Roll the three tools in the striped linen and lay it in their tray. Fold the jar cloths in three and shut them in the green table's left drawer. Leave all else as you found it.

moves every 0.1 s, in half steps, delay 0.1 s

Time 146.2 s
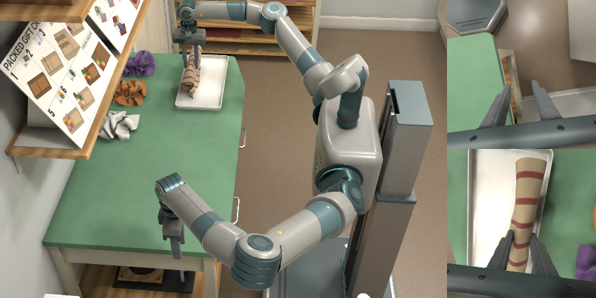C544 R467836723500600499400500510034e551770710 L469834486501600500490500401044e522754420

R532516496
R532516496
R532518496
R529520496
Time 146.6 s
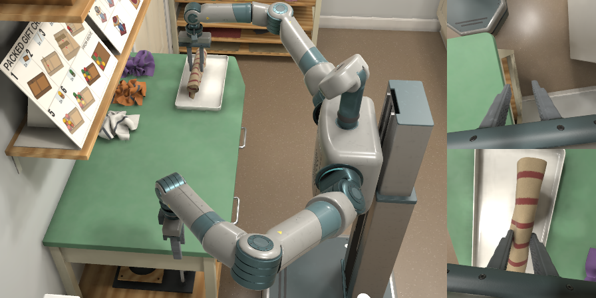C544 R472840722500600499400500510034e557772713 L469834486501600500490500401044e522754420

R528520494
R528520494
R529520496e522506509
R528522497
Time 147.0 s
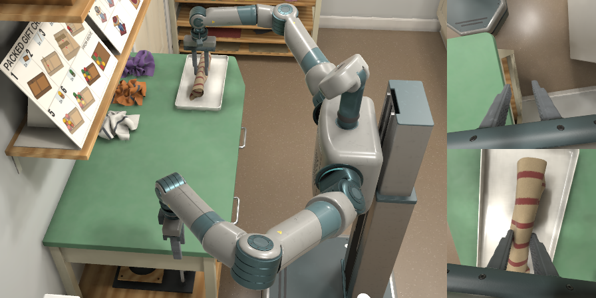C544 R477844722500600499400500510034e562775715 L469834486501600500490500401044e522754420

R528520497
R526522495
R529520496
R531520495
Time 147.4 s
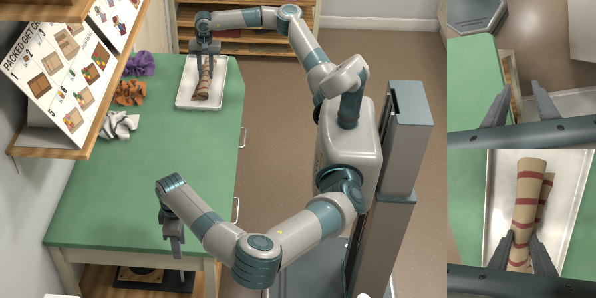C544 R482849721500600499400500510034e567777717 L469834486501600500490500401044e522754420

R531518495e526528511
R531516495
R528512497
R520506497
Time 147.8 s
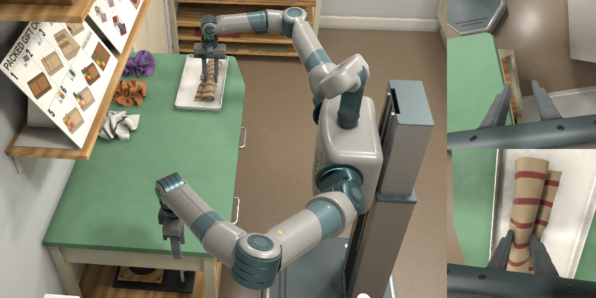C544 R487853721500600499400500510034e572781719 L469834486501600500490500401044e522754420

R515502496
R508500497
hold
hold
